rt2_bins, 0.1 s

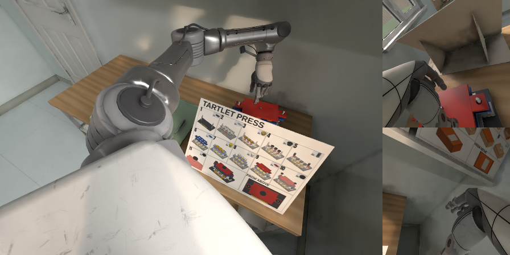R 573 -41 542, 0 0 -100, 100 0 0, 104, tips 9 -10 133, 25 112 135, 7 113 135, -11 113 131. L 633 381 162, 0 0 -100, 51 86 0, 41, tips 12 -13 134, 16 -92 136, 7 -47 80, -11 -44 72. Base. Head 58 53. Camera 96 65 652, 32 51 -80, 84 -54 0

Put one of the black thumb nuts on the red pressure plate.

0 128 128 128 128 128 128 0 128 128 128 128 128 128 128 128 128 128 128 128 124 133 127 129 128 143 188 128 127 128 128 131 128 128 128 128 128 128 128 128 128 128 128 128
